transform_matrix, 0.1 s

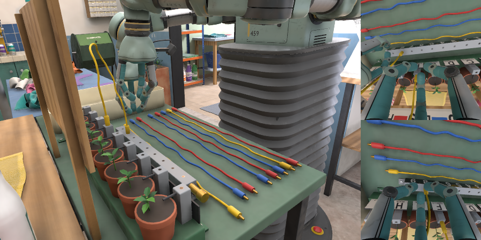R 540 -146 95, 6 9 -99, 35 93 10, 15, tips 0 -16 147, 14 8 146, -14 8 147. L 570 -28 170, 7 -8 -99, -37 92 -10, 15, tips 0 15 146, 14 -8 146, -14 -7 146. Base. Camera 826 552 348, -51 -77 -38, -82 57 -5
right matrix: -0.934 0.351 0.063 0.540 0.355 0.931 0.087 -0.146 -0.028 0.103 -0.994 0.095; gripper: 0.015; thumb: 0.000 -0.016 0.147; index: 0.014 0.008 0.146; middle: -0.014 0.008 0.147
left matrix: -0.927 -0.369 0.070 0.570 -0.374 0.924 -0.083 -0.028 -0.034 -0.103 -0.994 0.170; gripper: 0.015; thumb: 0.000 0.015 0.146; index: 0.014 -0.008 0.146; middle: -0.014 -0.007 0.146
base: 0.000 0.000 0.000

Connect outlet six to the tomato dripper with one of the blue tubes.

right matrix: -0.970 0.242 0.027 0.523 0.235 0.960 -0.149 -0.163 -0.062 -0.138 -0.988 0.101; gripper: 0.016; middle: -0.014 0.007 0.146
left matrix: -0.958 -0.286 0.011 0.524 -0.281 0.948 0.151 0.031 -0.054 0.142 -0.988 0.176
